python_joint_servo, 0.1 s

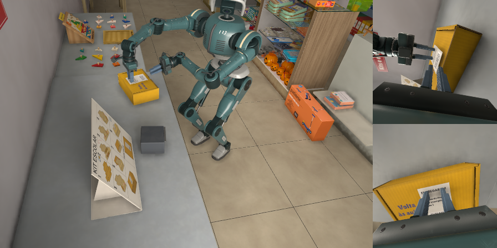R joints 95 13 -102 39 -78 87 -142, 633 -170 89, -1 0 -100, -23 -97 0, 28. L joints 64 -2 -92 97 -12 -87 -3, 497 -141 105, 95 -20 -24, -23 4 -97, 12. Torso joints 292. Base. Camera 1393 1048 972, -55 -52 -65, -73 68 7
right.servo_j([1.654, 0.225, -1.784, 0.673, -1.362, 1.521, -2.480])
right.gripper.move(0.028)
left.servo_j([1.113, -0.028, -1.599, 1.692, -0.212, -1.519, -0.049])
left.gripper.move(0.012)
torso.move(0.292)
base.move(0.000, 0.000, 0.000)

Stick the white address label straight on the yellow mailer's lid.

right.servo_j([1.631, 0.211, -1.787, 0.639, -1.360, 1.517, -2.499])
left.servo_j([1.114, -0.020, -1.613, 1.770, -0.212, -1.591, -0.051])
torso.move(0.291)
